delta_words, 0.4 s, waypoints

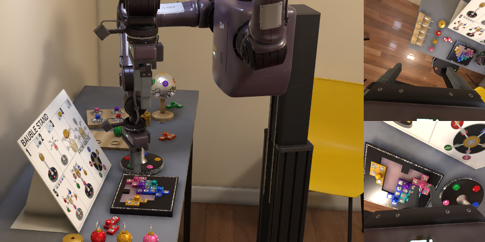R -127 829 1687, 0 100 0, -40 0 92, 26. L -78 444 1263, 0 100 0, -19 0 98, 110. Base. Camera 899, 1 37 93, 100 -2 0

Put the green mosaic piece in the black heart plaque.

R left 36 up 67 away 79 cw 21 L away 1 tipaway 0 B500500500
